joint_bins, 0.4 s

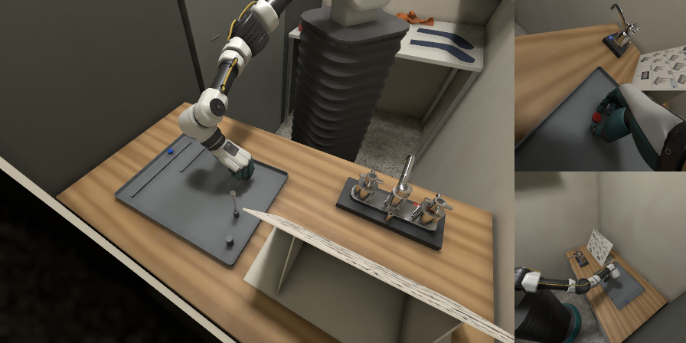R joints 15 57 48 93 -78 -90, 340 -601 20, 0 0 -100, 66 75 0, 16, tips 15 25 124, 15 68 125, 6 44 74, -10 40 66, -22 39 59. Torso joints 448. Base. Camera 809 -699 589, -62 20 -76, 35 93 -4

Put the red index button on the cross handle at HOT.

128 128 128 128 128 128 20 128 131 128 128 125 128 128 128 128 128 128 128 128 128 128 128 128 128 128
